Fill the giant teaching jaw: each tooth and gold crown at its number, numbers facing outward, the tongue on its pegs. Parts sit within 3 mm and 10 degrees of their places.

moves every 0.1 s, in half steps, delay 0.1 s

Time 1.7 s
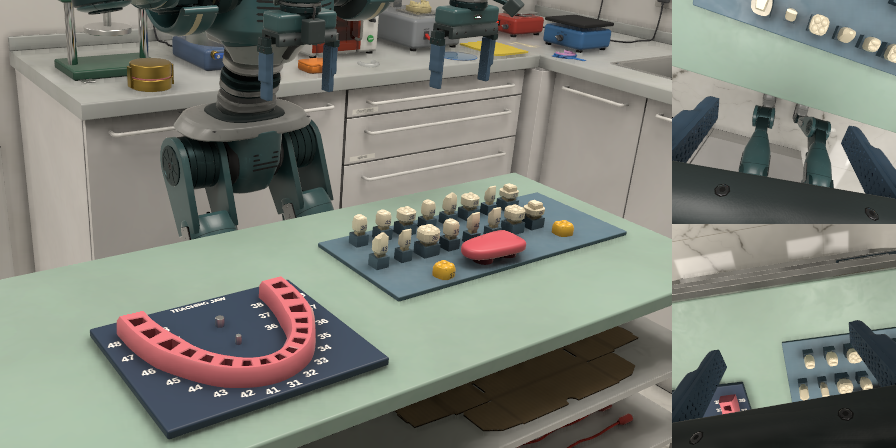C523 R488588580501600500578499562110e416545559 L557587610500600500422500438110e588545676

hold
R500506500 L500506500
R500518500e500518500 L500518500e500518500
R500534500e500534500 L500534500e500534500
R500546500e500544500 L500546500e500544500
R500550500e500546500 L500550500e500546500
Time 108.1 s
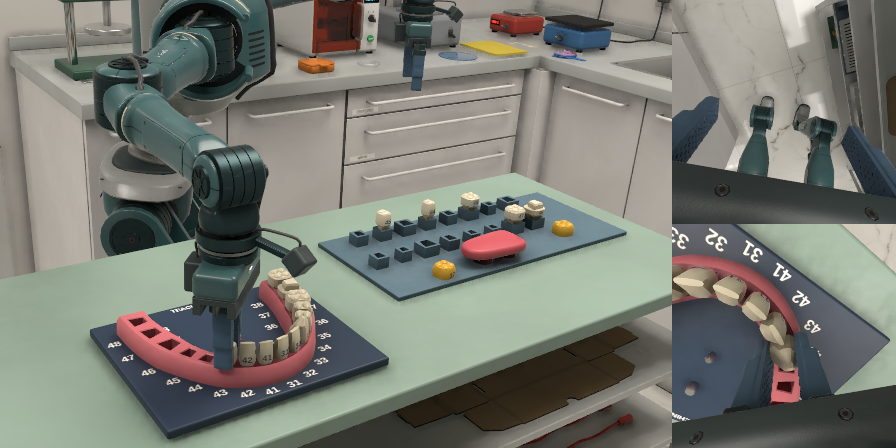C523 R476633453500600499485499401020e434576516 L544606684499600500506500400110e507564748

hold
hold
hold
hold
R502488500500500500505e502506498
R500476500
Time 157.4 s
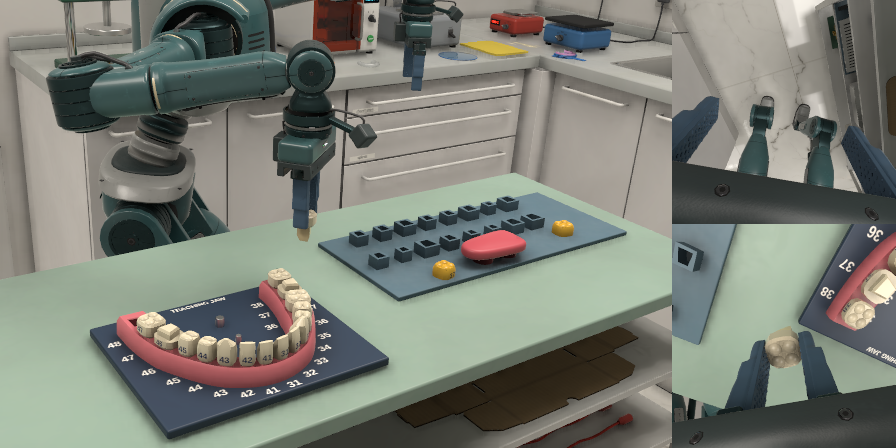C523 R490618516501600501466502406027e414575523 L544606684499600500506500400110e507563748

R424498430500528500500
R426498430500528502500
R426500428500526502500e466504523
R424502428498526500500e470506522
R424504430498526500500e475500518
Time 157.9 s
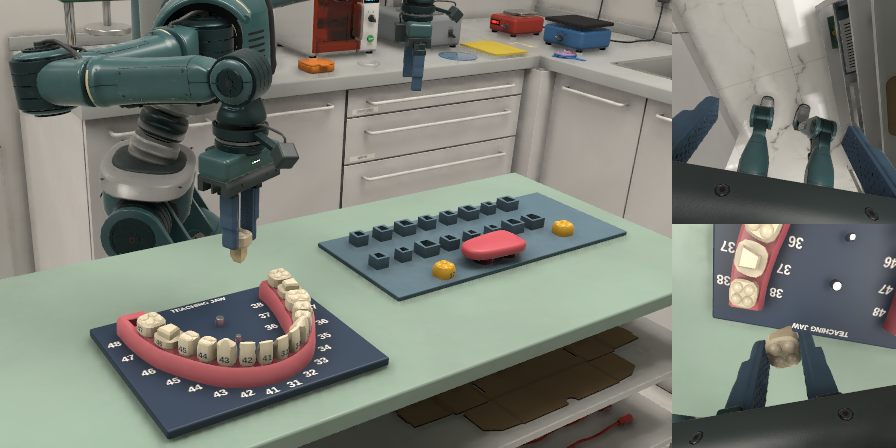C523 R470618496501600501443502418027e402576531 L544606684499600500506500400110e507563748

R424504430500528502500e484498514
R424506428500528502500e488500510
R428508430500526500500e495496503
R443506447498522500500e498500502
R465504466498516502500
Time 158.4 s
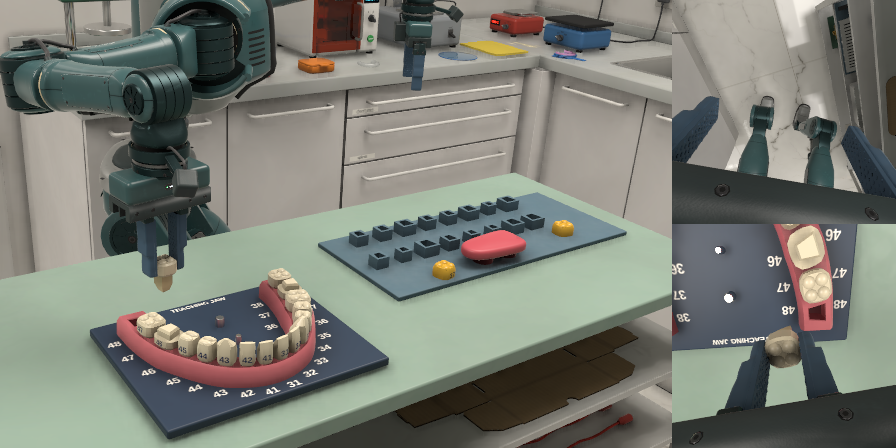C523 R449620477502600501424502436027e399575533 L544606684499600500506500400110e507564748

R484502483500508502500
R497500495500502500500
hold
hold
hold
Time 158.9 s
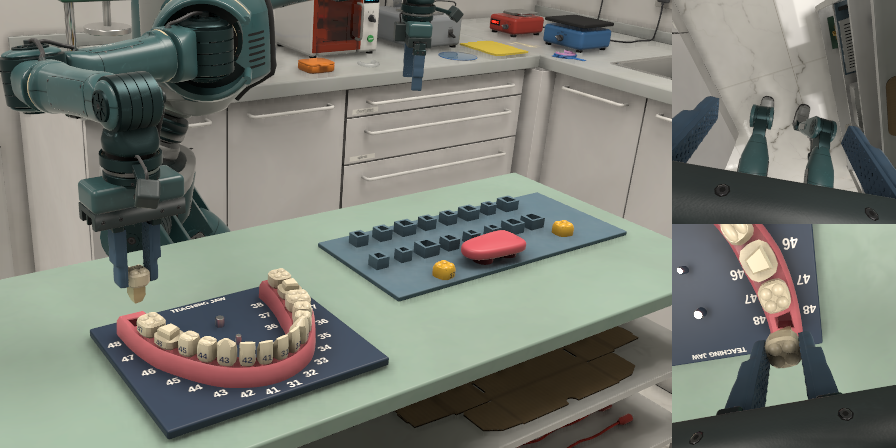C523 R446620474501600500420501440027e399575533 L544606684499600500506500400110e507563748

hold
R500524500
R500546500
R500546500
R500536500
R500528500
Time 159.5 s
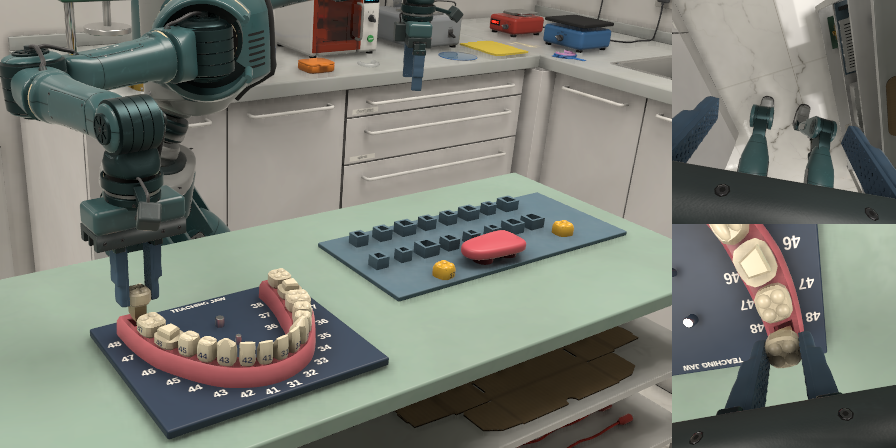C523 R446629474501600500420501440027e399578533 L544606684499600500506500400110e507563748

R500522500
R500516500
R500512500e500512502
hold
hold
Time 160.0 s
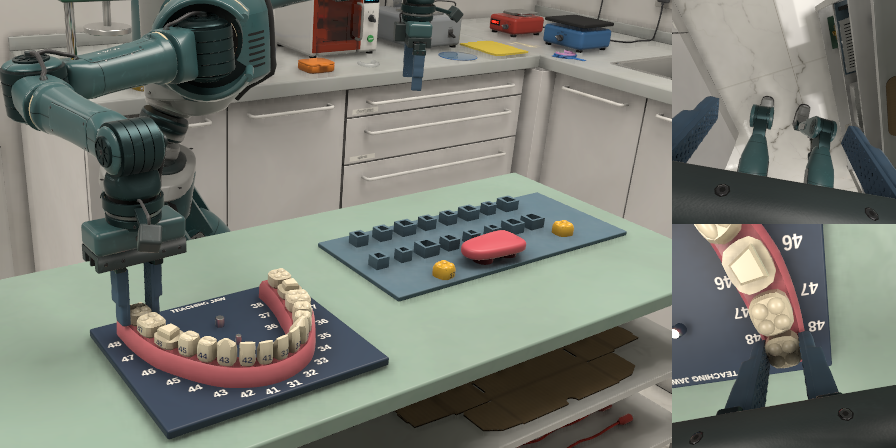C523 R446633473502600500420501440027e399580533 L544606684499600500506500400110e507563748

hold
hold
R500506500500500500510
hold
hold
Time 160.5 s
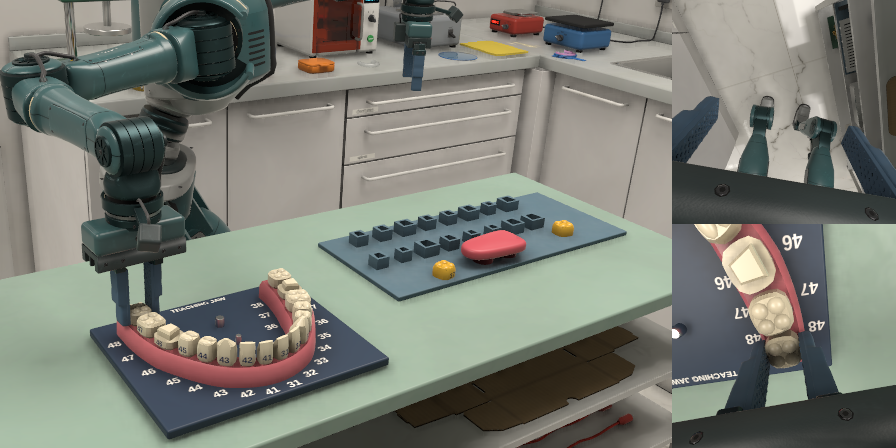C523 R446634474502600500420501440035e399580533 L544606684499600500506500400110e507563748

hold
hold
hold
R500474500
R500450500
R502442500
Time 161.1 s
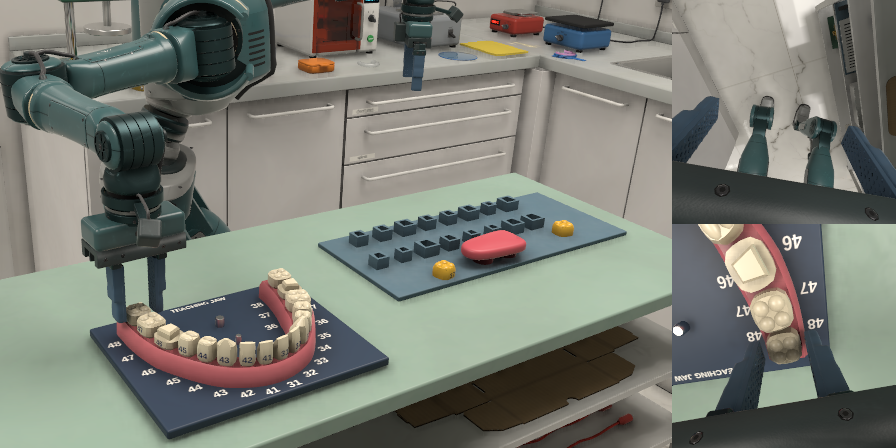C523 R446628473501600500420501440037e399578533 L544606684499600500506500400110e507563748

R502448500
R500468500e502498498
Re500504500
hold
hold
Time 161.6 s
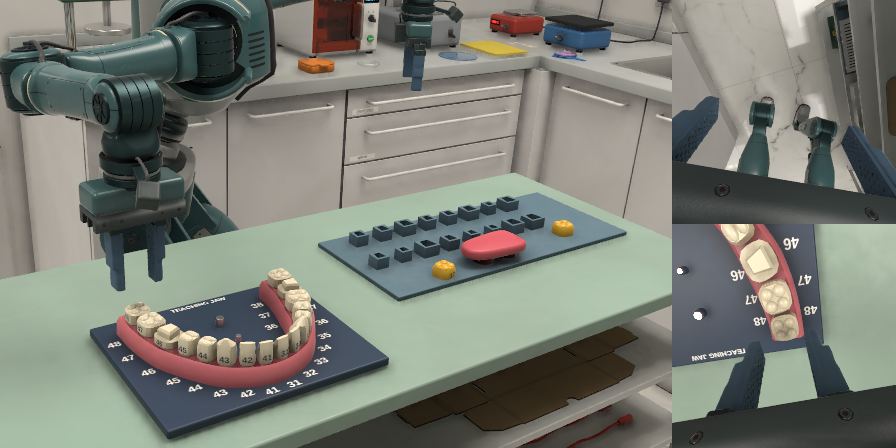C523 R446621474501600500420501440037e399576533 L544606684499600500506500400110e507564748

B501501500
B509505503
B522511508
B533516513
B534517513
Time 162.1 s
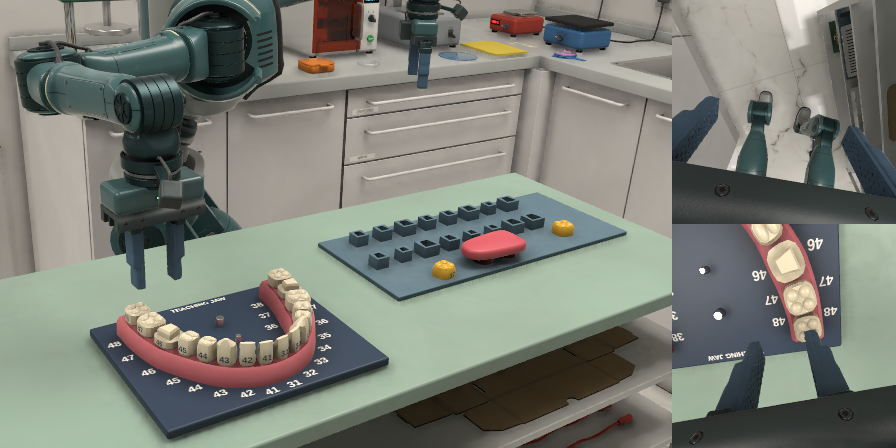C523 R458621479502600500422501438037e410576537 L551606691500600500508500400110e513564754

B526513510
B512506505
hold
hold
hold
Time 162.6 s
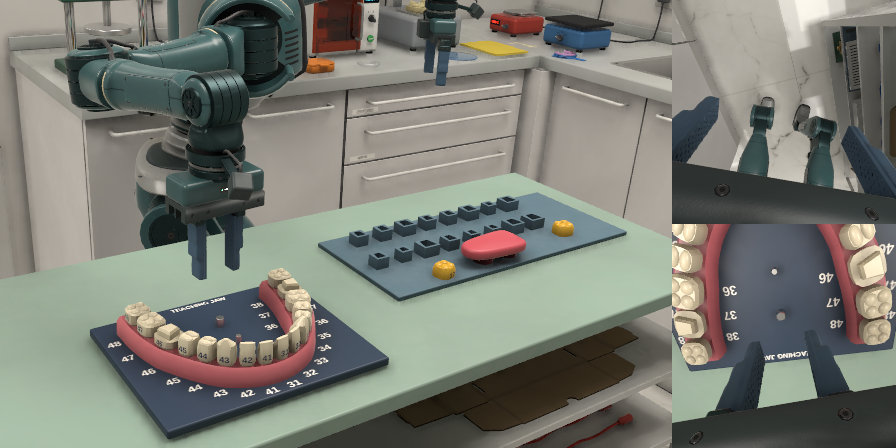C523 R468621483501600500423501436037e419576540 L557606697499600500510500401110e517564760

hold
hold
hold
R517500511500490500507
R537500526500480500500
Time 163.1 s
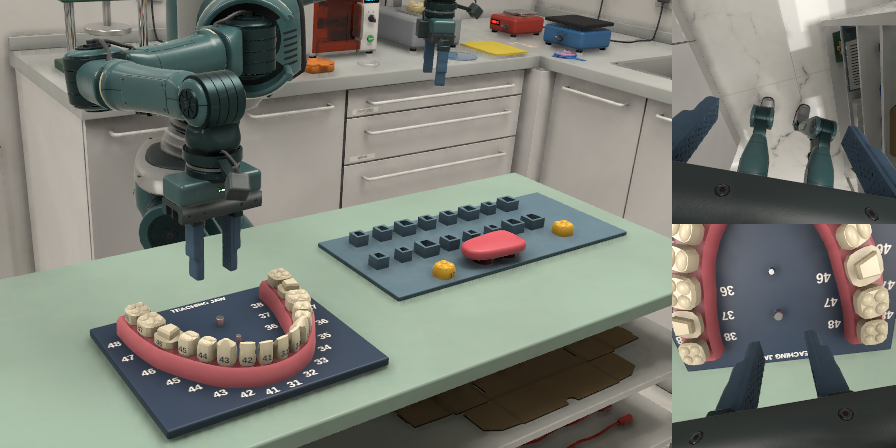C523 R469621484502600500425501434043e419576540 L557606697499600500510500401110e517564760

R562500542500476500500
R579500553500476500500e521502485
R586502558500476500500e529506480
R588500558500476500500e532502479
R588500558500478500500e540500476
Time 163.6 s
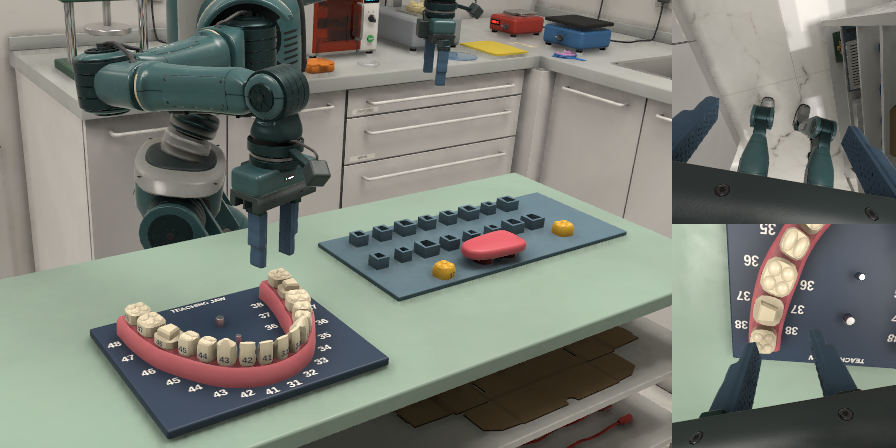C523 R490621498501600500442501419044e425576536 L557606697499600500510500401110e517564760

R588502558502478500500e547500473
R588500558502476498500e553502474
R588500558500476498500
R588500558500476500500
R588502560500476500500
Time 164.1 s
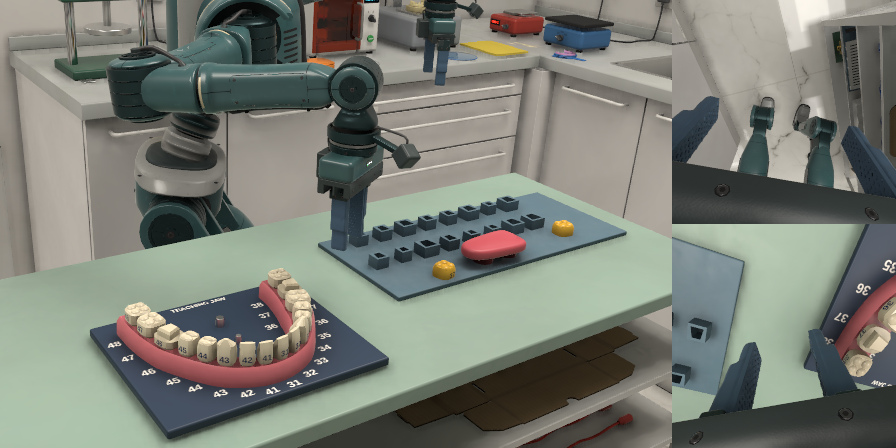C523 R514621515501600500462501408044e440575529 L557606698499600500510500401110e517563760

R588500558500478500500e576500479
R588500558500478500500e582504482
R588500558500476498500
R588502558500476498500
R588502560500476500500
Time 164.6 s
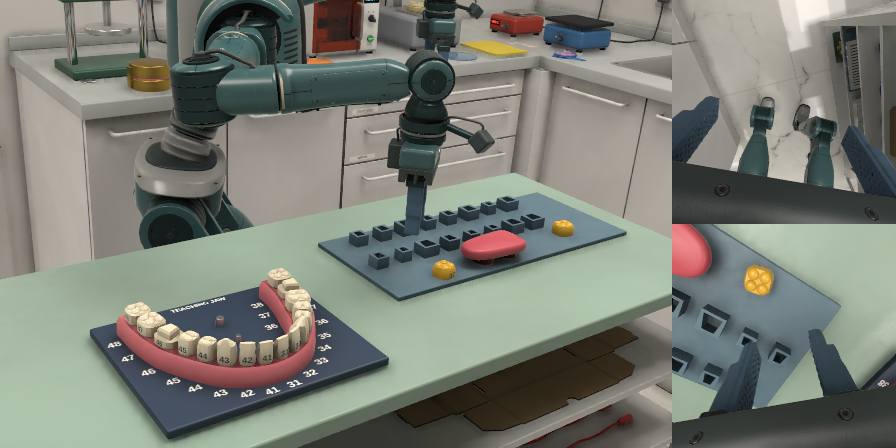C523 R539621531501600500483501401044e463574524 L557606698499600500510500401110e517564760

R588500560500476500500
R588500558500476498500
R588500558500478498500
R588500560500478500500
R588500560500476500500
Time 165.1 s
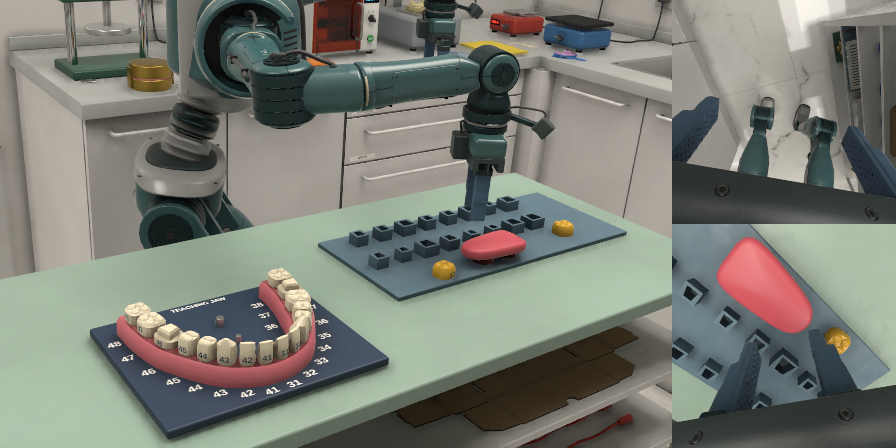C523 R563621548501600501506500400044e490574528 L557606697499600500510500401110e517564760

R588502558500476500500e591494538 Le500500500
R586502558500476498500
R588498560500476498500
R588500560500476500500
R588500560500478500500
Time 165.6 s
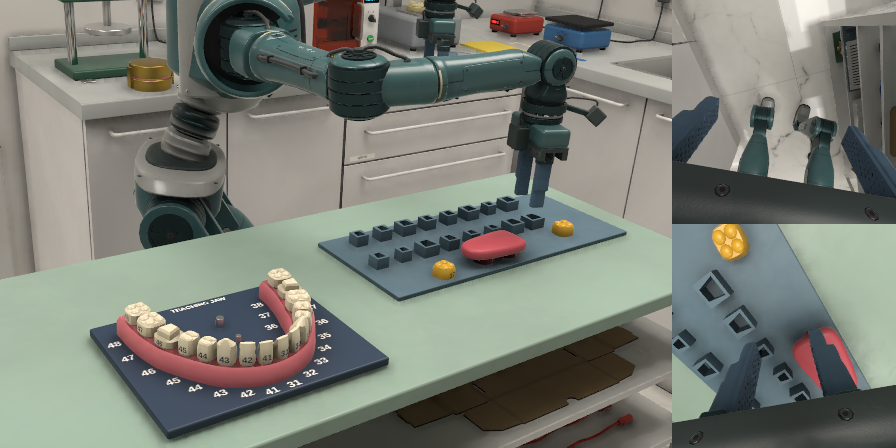C523 R587621565500600501529501404044e515573542 L557606698499600500510500401110e517563760

R583500555500478498500
R564500542500480498500
R542500527500484498500
R520500513
hold
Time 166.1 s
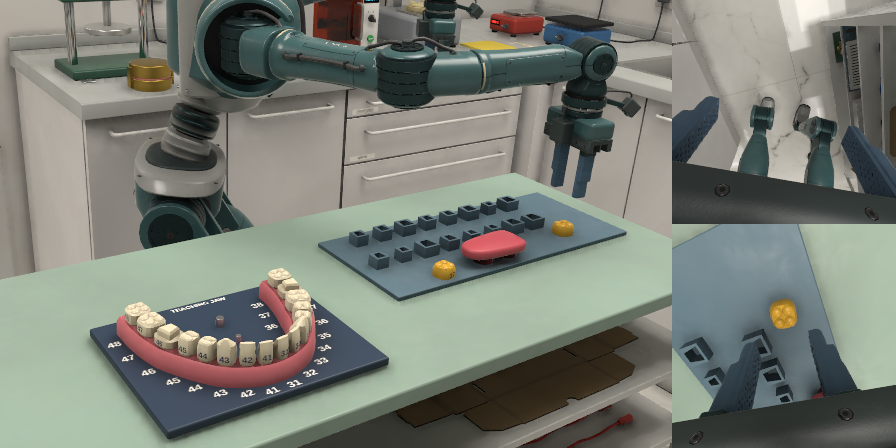C523 R602621575500600501543501410044e529573557 L557606698499600500510500401110e517564760

hold
R500500498
hold
R500508500
R502524500
R502540498500502500500
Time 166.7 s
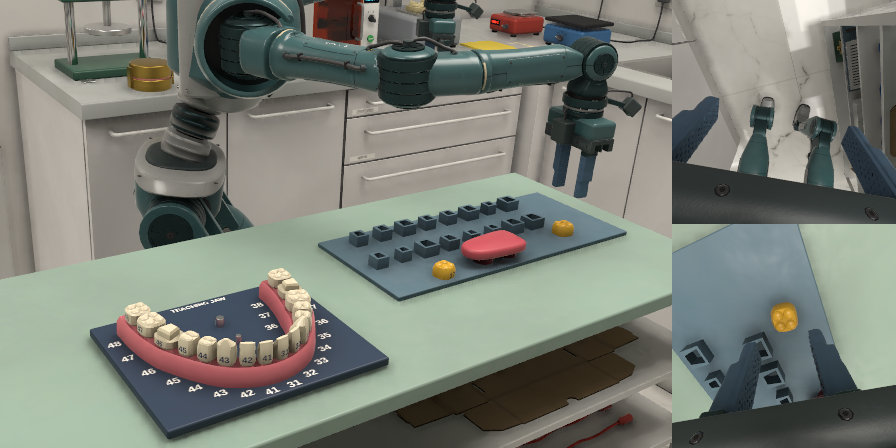C523 R602622575501600501543500410044e529574557 L557606698499600500510500401110e517564760

R502554500498504500500
R500558500
R500554500
R500542500
R500528500
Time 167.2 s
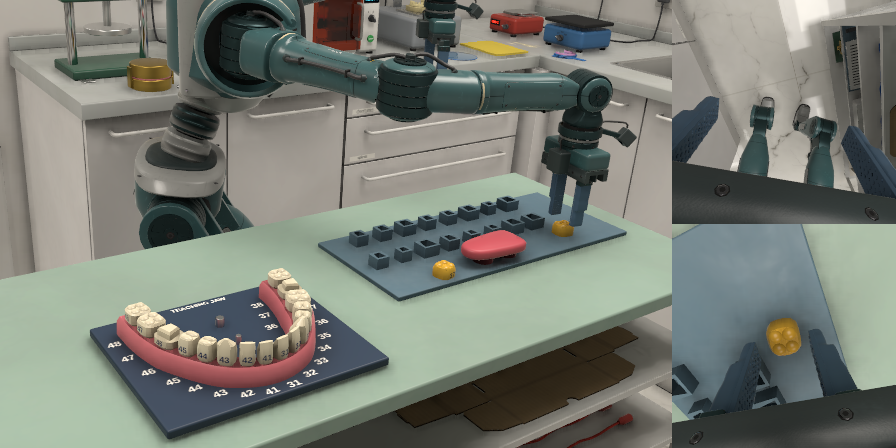C523 R603637575501600500541500409044e529580557 L557606698499600500510500401110e517564760

R500516500
R500506500
hold
hold
R500500500500500500460
R500500500500500500460
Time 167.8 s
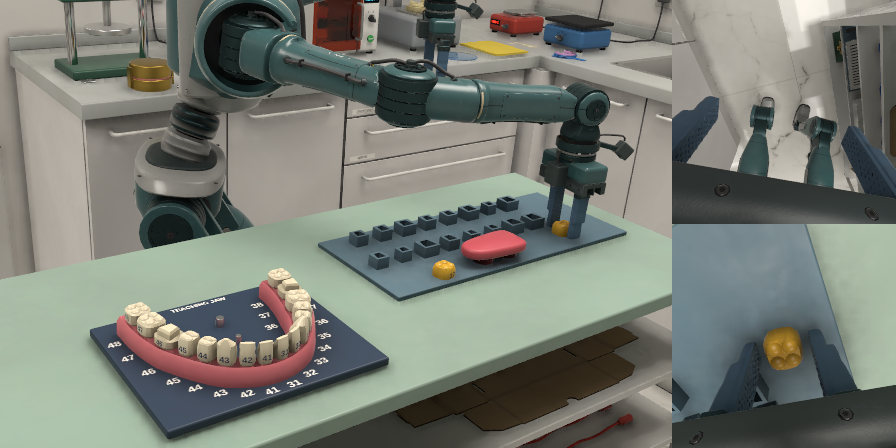C523 R603640575501600500541500409044e529581557 L557606698499600500510500401110e517564760

R500500500500500500460
R500500500500500500466
hold
hold
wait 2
R500476500
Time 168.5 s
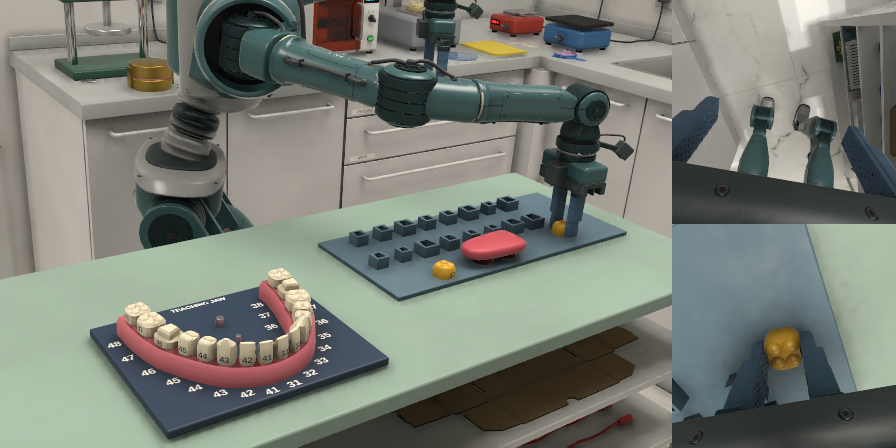C523 R603640575501600500541500409028e529581557 L557606698499600500510500401110e517564760

R498454498500502500500
R487446490500516500500
R473448480500532500500
R462450470500538500500
R455454465500538500500
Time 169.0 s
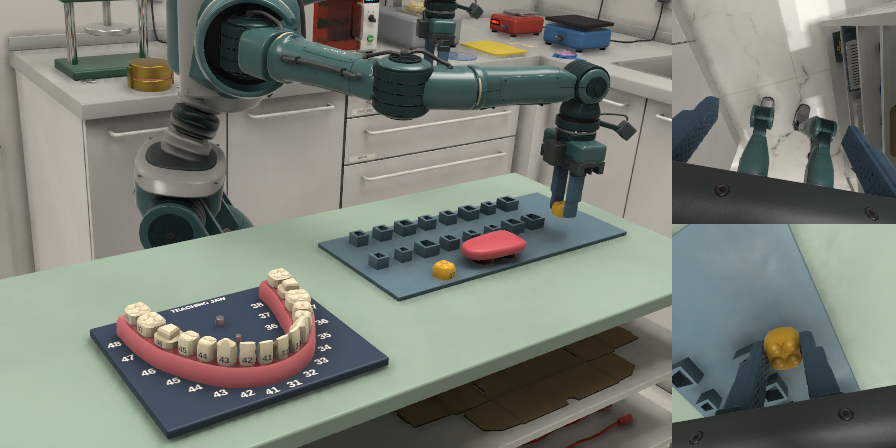C523 R599627572501600500526500403028e524575550 L557606698499600500510500401110e517564760

R453468462500538500500
R455484463500538500500
R455494465500538500500
R453498464500538500500
R453500462500538502500
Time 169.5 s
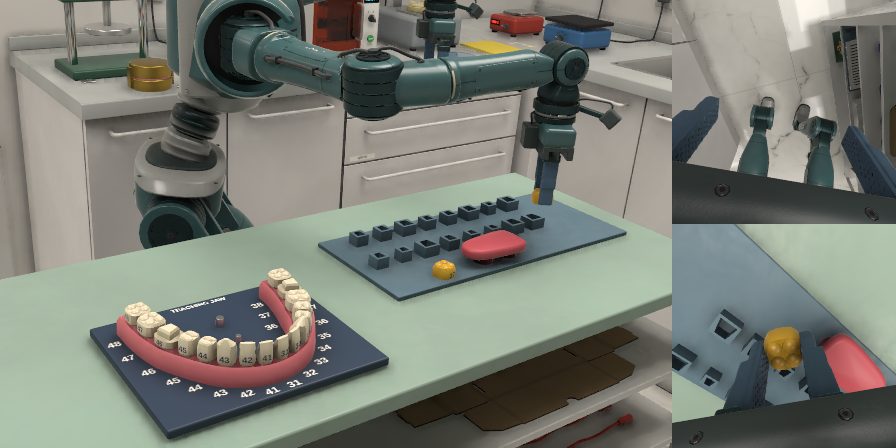C523 R586622562502600500490500401028e511574539 L557606698499600500510500401110e517564760

R453500464500538502500
R453500464500538500500
R453500464500538500500
R455500465500538500500
R455500465500538500500
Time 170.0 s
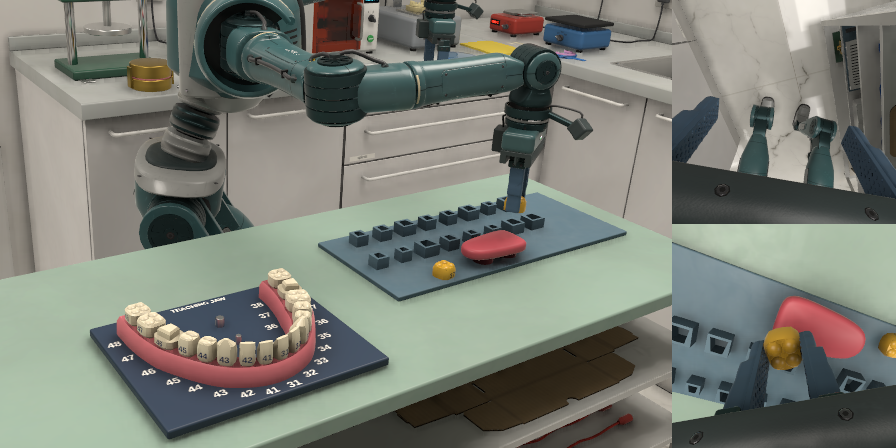C523 R573622552501600499454500411028e498575531 L557606698499600500510500401110e517564760

R453500462500538500500
R453500462500538500500
R455500465500538500500
R455500465500538500500
R453500464500538500500
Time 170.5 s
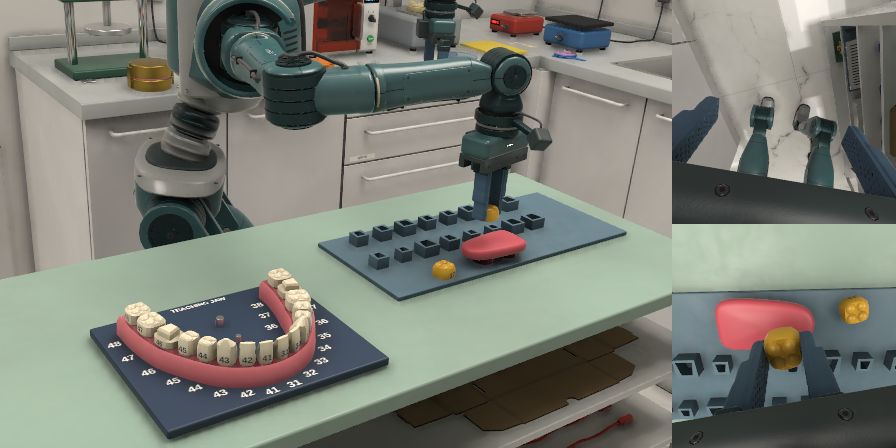C523 R560622542502600499425501434028e484574527 L557606698499600500510500401110e517564760

R453500464500538500500
R453500462500538500500
R453500462500538500500
R453498464500538502500
R453498464500538502500e456506497
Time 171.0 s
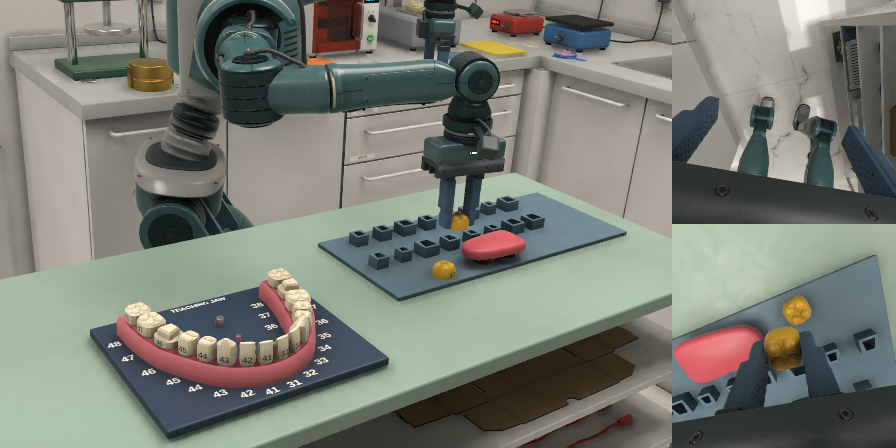C523 R547622531501600499406501465028e470573524 L557606698499600500510500401110e517564760

R453500464500538500500e454508499 Le502504498
R455500465500538500500
R455500465500536500500
R453500464498538500500
R453498464498538500500
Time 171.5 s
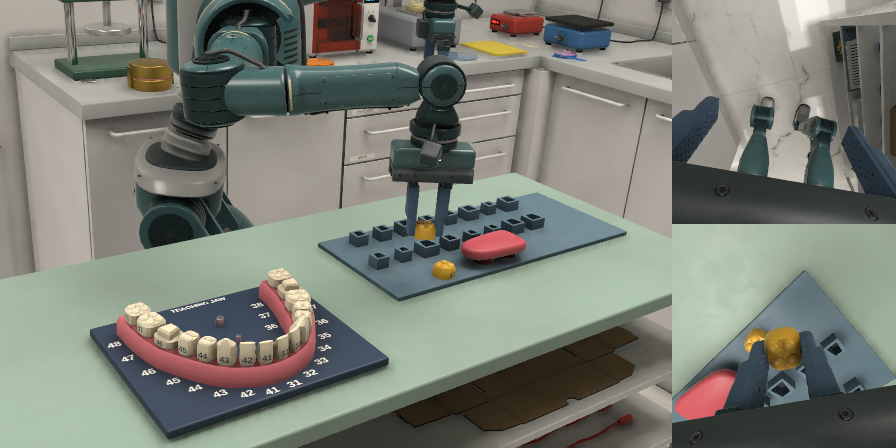C523 R534622521501600499400501501028e457574525 L557606698499600500510500401110e517564760

R453500462500538500500
R453500462500538500500
R453500464500538500500e463504506
R453500464500538500500e464506509
R455500465500538500500e464504509
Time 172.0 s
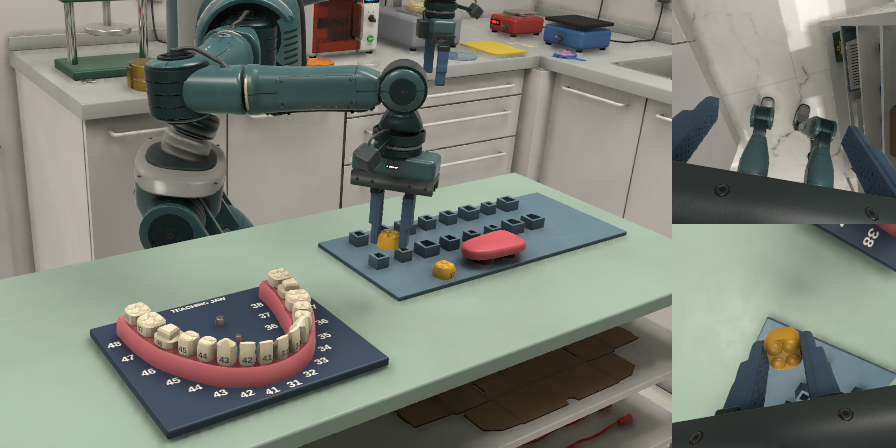C523 R521622511501600499407501537028e446575527 L557606698499600500510500401110e517564760

R455498465500538500500e468502511
R453498464500538500500e470502510
R453500464500538500500
R453500464498538500500
R453500464498538500500
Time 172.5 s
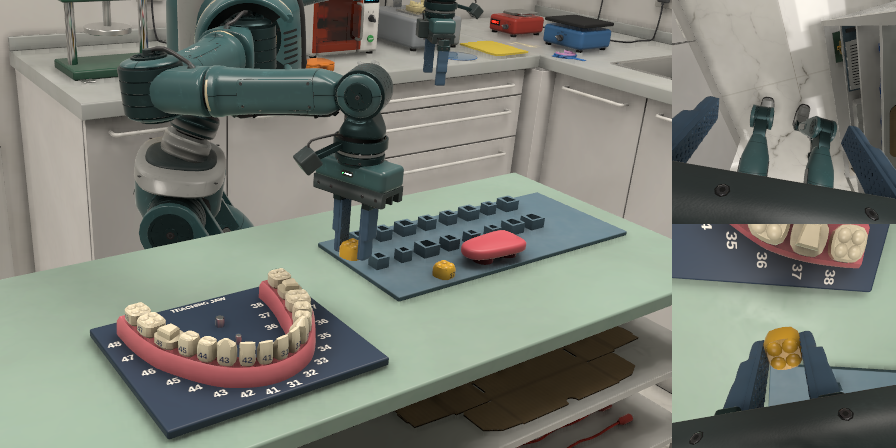C523 R509622501501600499427501568028e438575530 L557606697499600500510500401110e517564760

R453500464500538500500
R453500464500538500500e480504509
R455500465500538500500e480506509
R455500465500538500500e485506508
R453498464500538500500e483498507
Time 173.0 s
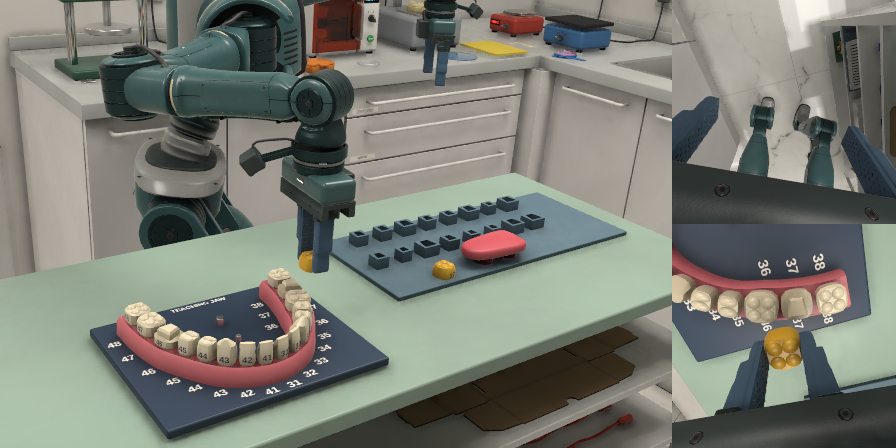C523 R496622491501600499457501590028e432576532 L557606698499600500510500401110e517564760

R453500464500538500500e485496508
R455500465500538500500e489500506
R455498465500538500500e491500505
R453500464500538500500e491498505
R453502464498538500500e493498503
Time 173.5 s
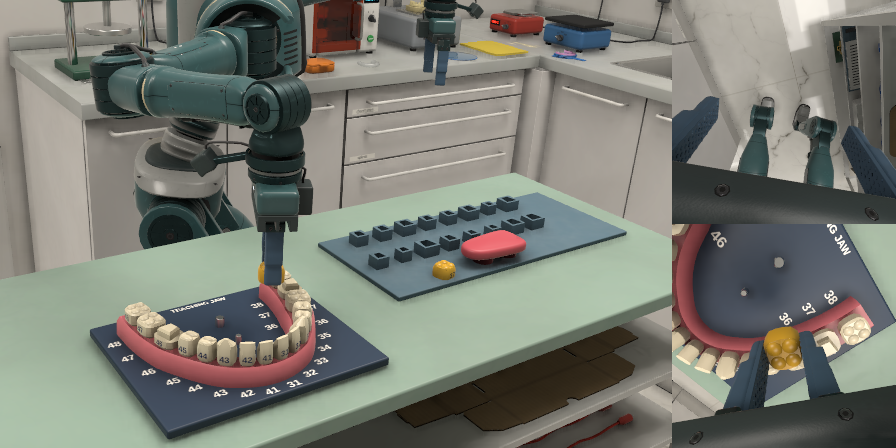C523 R483622481501600500492500600028e429575534 L557606698499600500510500401110e517564760

R455504465498538500500e496500501
R455504465500538500500e500500500
R453502464500538500500e502500498
R453502464500536500500
R455502465500536500500
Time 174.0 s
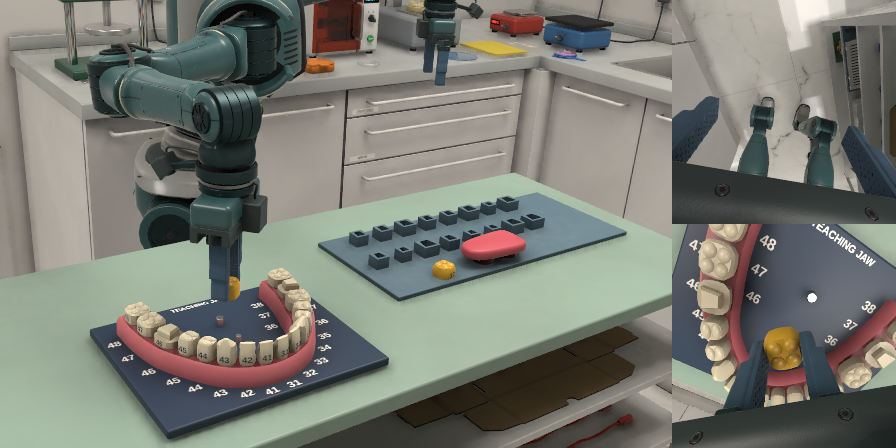C523 R470623471501600500529500596028e429575534 L557606698499600500510500401110e517564760

R455502465498538500500
R457502465498538500500
R466500473500532500500
R478500483500524500500
R491500493
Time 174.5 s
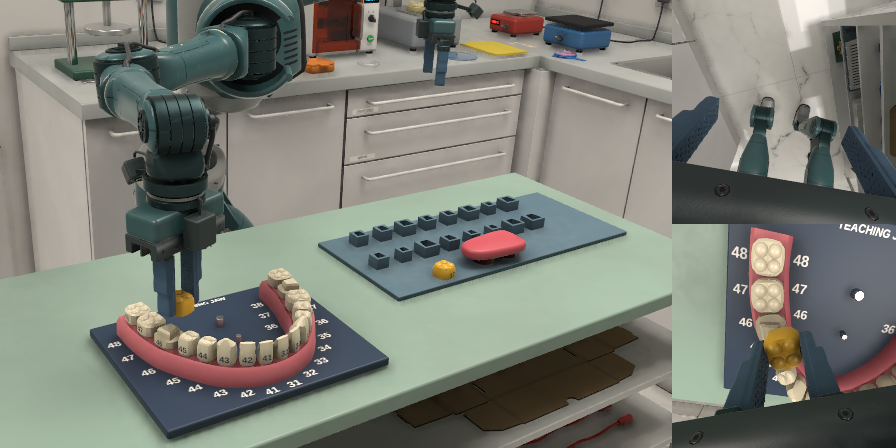C523 R459623462501600500559499581028e432574532 L557606698499600500510500401110e517564760

R496500497500504500500
hold
hold
R500518498
R498534498
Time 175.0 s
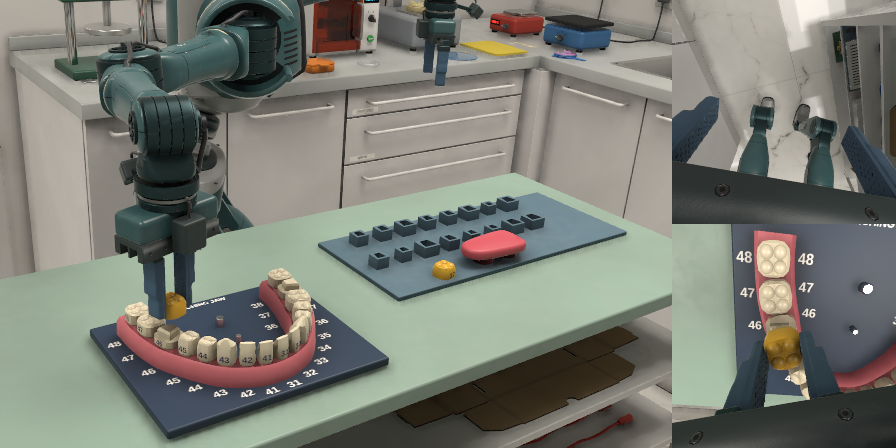C523 R458624461501600500562499579028e432575532 L557606698499600500510500401110e517564760

R498532498502502500500
R498522500
R500516500
R500512500
R500508500
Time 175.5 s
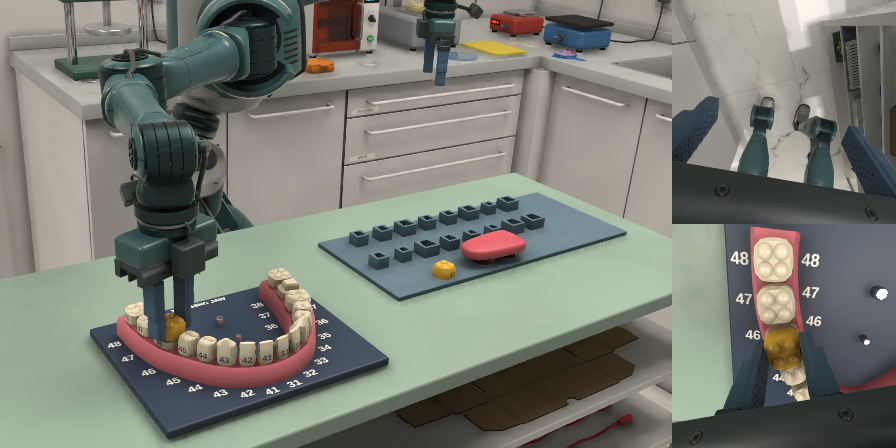C523 R458631461501600501562499578028e433577532 L557606698499600500510500401110e517564760

Re500508500
hold
hold
R500506500500500500510
hold
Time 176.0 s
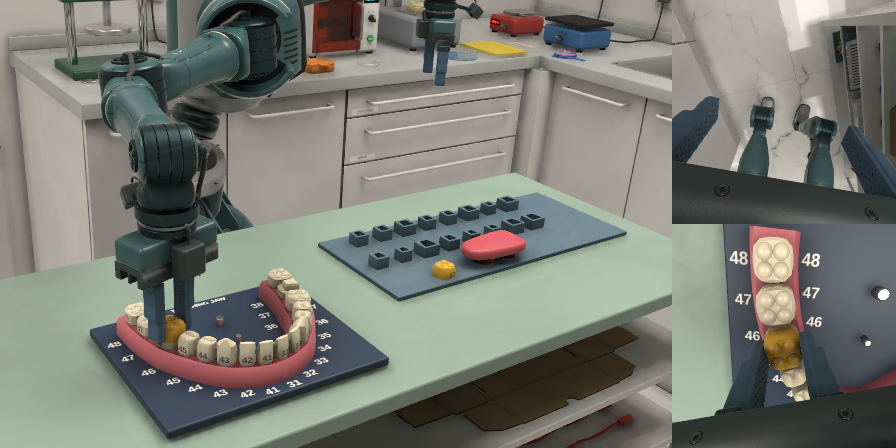C523 R458631461501600500562499578028e433578532 L557606698499600500510500401110e517564760

hold
hold
R500498500
hold
hold
R500478500500500500505
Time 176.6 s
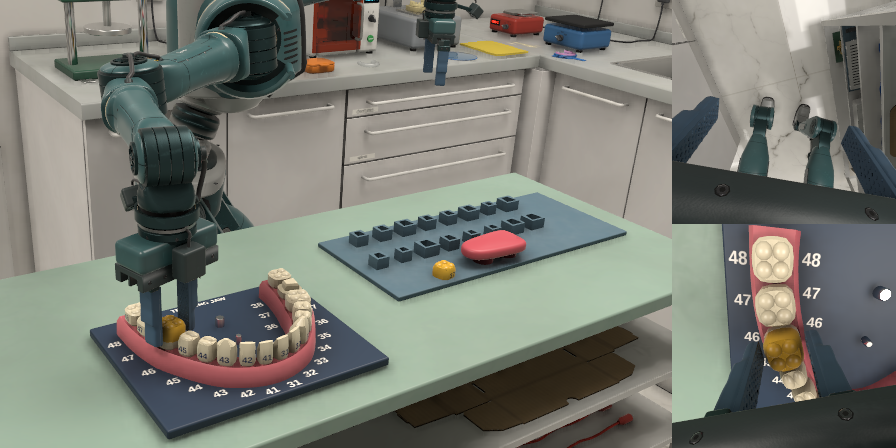C523 R458631461501600500562499578038e433578532 L557606698499600500510500401110e517564760

R504460503500496500500
R523464520500484500500
R547480536500472500500
R565490548500464500500e485504508
R574494558500462500500e489508504
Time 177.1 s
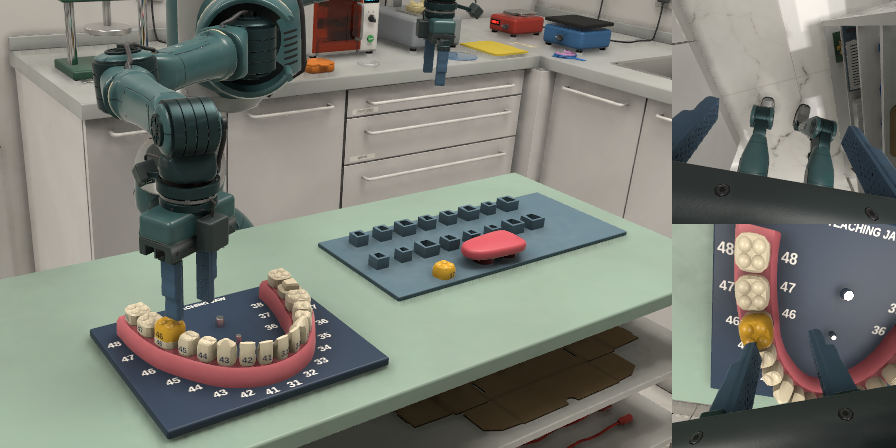C523 R467624468501600500546499589043e430575533 L557606698499600500510500401110e517564760

R578496560500464500500e496506501
R580500561500464500500e505504497
R582502561502462500500e509502495
R582500561502462498500e515504492 Le498494502
R580500561500464498500e522506489
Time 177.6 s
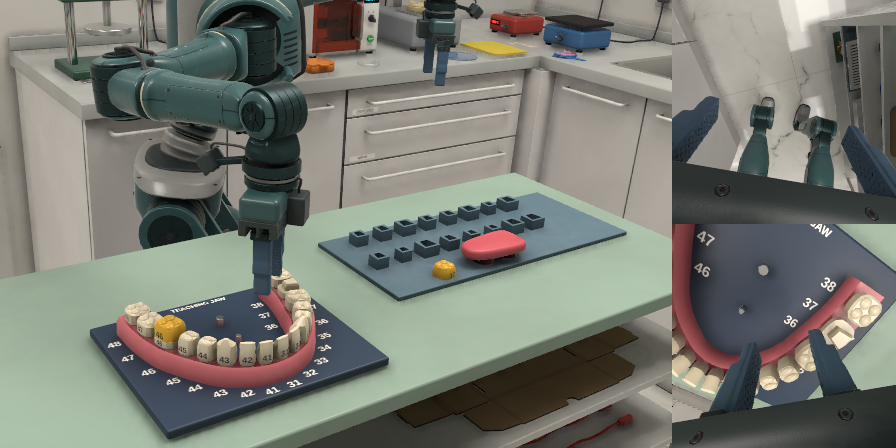C523 R489623485501600500512500599043e431577533 L557606698499600500510500401110e517564759

R578502560500464500500
R580502561500464500500
R580500561502464500500
R580500561502464498500e545504483
R580500559500464498500
